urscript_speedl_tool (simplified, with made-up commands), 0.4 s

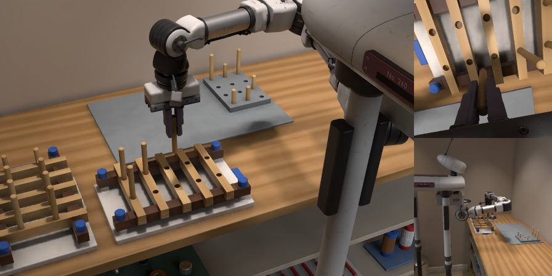R -74 707 1056, 0 100 1, -92 1 -38, 11. Base. Camera 855, 0 57 82, 100 0 0

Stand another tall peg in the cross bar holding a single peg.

speedl(in_tool([0.159, 0.141, 0.008, 0.00, 0.00, 0.00]), a=5)
rq_move(255)
set_base([0.000, 0.000, 0.000])
